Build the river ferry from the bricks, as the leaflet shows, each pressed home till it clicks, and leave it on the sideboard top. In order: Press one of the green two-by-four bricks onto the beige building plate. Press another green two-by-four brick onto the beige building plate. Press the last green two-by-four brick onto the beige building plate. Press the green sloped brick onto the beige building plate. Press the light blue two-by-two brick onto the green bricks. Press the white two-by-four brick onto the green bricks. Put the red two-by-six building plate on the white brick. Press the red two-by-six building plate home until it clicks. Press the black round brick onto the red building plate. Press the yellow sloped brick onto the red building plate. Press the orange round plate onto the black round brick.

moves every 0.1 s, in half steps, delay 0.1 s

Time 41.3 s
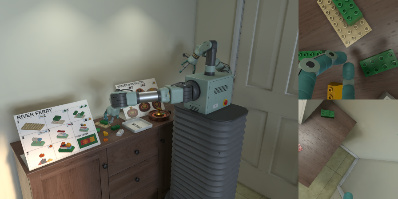C518 R581592750455582536562500578142t500418647i571541647m429541647e660590719 L431661621463587533567500574054t500583647i510495647m491495647e463592532

hold
hold
L504498497
hold
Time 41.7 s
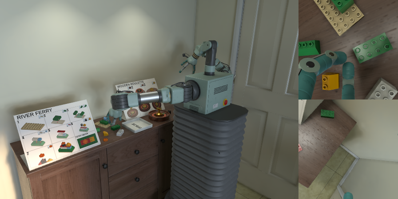C518 R581592750455582536562500578142t500418647i571541647m429541647e660590719 L434662618464587534569500572054t500583647i510495647m491495647e463592531

L501500498
L500510500502500501500
L500522500504502502500
L500538500
L500546500
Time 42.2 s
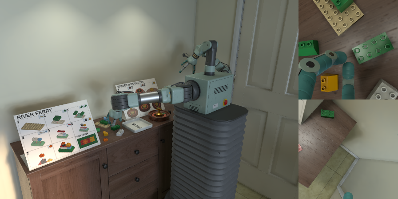C518 R581592750455582536562500578142t500418647i571541647m429541647e660590719 L433665618464587535569500572054t500583647i510495647m491495647e463593531

L500544500
L503536499
hold
hold
